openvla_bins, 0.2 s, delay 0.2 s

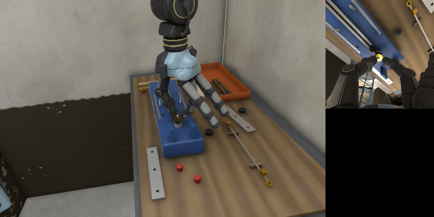R 44 3 646, 7 86 51, 80 25 -54, 12, tips 0 -19 176, 30 124 157, 0 17 178, -30 125 157. Camera 455, -7 -86 -50

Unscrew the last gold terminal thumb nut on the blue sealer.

127 128 128 132 191 165 21 128 128 128 128 128 128 128 128 128 128 128 128
